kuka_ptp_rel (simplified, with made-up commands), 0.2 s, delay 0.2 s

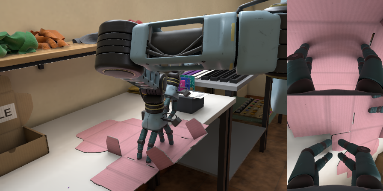R joints 76 37 -98 66 117 -59 -74, 559 -149 31, -1 50 -86, -1 86 50, 12, tips 19 -14 131, 19 14 131, -19 14 131, -19 -14 131. L joints 90 21 -116 92 88 -63 -17, 450 60 15, 1 0 -100, -2 100 0, 112, tips 18 66 131, 19 -66 131, -19 -66 131, -19 66 131. Torso joints 697. Base. Camera 8 653 428, 60 -74 -30, -79 -62 -5

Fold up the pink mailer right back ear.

R: PTP_REL {A1 -0.04, A2 -0.94, A3 0.01, A4 -0.12, A5 -0.37, A6 0.32, A7 0.89}
R: GRIP(12.4)
L: PTP_REL {A1 -0.04, A2 -0.03, A3 0.02, A4 -0.12, A5 0.05, A6 -0.01, A7 -0.10}
L: GRIP(100.8)
L: SET_thumb({thumb_x 0.1, thumb_y 0.9, thumb_z 0.1})
L: SET_ring({ring_x 0.0, ring_y 0.7, ring_z -1.1})
